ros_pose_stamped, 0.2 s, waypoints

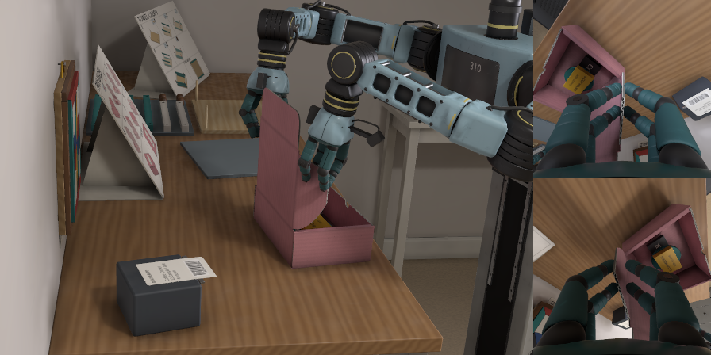R 519 -123 187, 13 15 -98, -76 65 0, 10, tips 19 -14 132, 19 12 132, -19 13 132, -19 -12 131. L 514 167 186, 14 -15 -98, 74 67 0, 0, tips 19 8 130, 19 -7 129, -19 -8 130, -19 7 129. Base. Camera 1061 1380 661, -33 -88 -34, -94 33 6
right_pose: {position: {x: 0.5186, y: -0.1231, z: 0.1868}, orientation: {x: -0.415, y: 0.904, z: 0.041, w: 0.094}}
right_gripper: {position: 0.0100}
right_thumb: {thumb_x: 0.0186, thumb_y: -0.0141, thumb_z: 0.1321}
right_index: {index_x: 0.0186, index_y: 0.0121, index_z: 0.1315}
right_middle: {middle_x: -0.0186, middle_y: 0.0132, middle_z: 0.1315}
right_ring: {ring_x: -0.0186, ring_y: -0.0119, ring_z: 0.1314}
left_pose: {position: {x: 0.5141, y: 0.1668, z: 0.1863}, orientation: {x: 0.403, y: 0.909, z: -0.043, w: 0.096}}
left_gripper: {position: 0.0000}
left_thumb: {thumb_x: 0.0186, thumb_y: 0.0082, thumb_z: 0.1299}
left_index: {index_x: 0.0186, index_y: -0.0069, index_z: 0.1288}
left_middle: {middle_x: -0.0186, middle_y: -0.0085, middle_z: 0.1296}
left_ring: {ring_x: -0.0186, ring_y: 0.0068, ring_z: 0.1289}
base: {forward: 0.0000, left: 0.0000, turn_left: 0.000}

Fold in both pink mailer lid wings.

right_pose: {position: {x: 0.5050, y: -0.1019, z: 0.1861}, orientation: {x: -0.117, y: 0.988, z: 0.010, w: 0.095}}
right_gripper: {position: 0.0052}
right_thumb: {thumb_x: 0.0186, thumb_y: -0.0096, thumb_z: 0.1305}
right_index: {index_x: 0.0186, index_y: 0.0113, index_z: 0.1306}
right_middle: {middle_x: -0.0186, middle_y: 0.0101, middle_z: 0.1305}
right_ring: {ring_x: -0.0186, ring_y: -0.0115, ring_z: 0.1310}
left_pose: {position: {x: 0.5019, y: 0.1459, z: 0.1860}, orientation: {x: 0.105, y: 0.990, z: -0.013, w: 0.098}}
left_thumb: {thumb_x: 0.0186, thumb_y: 0.0077, thumb_z: 0.1303}
left_index: {index_x: 0.0186, index_y: -0.0104, index_z: 0.1300}
left_middle: {middle_x: -0.0186, middle_y: -0.0075, middle_z: 0.1296}
left_ring: {ring_x: -0.0186, ring_y: 0.0096, ring_z: 0.1302}
base: {forward: 0.0000, left: 0.0001, turn_left: 0.001}
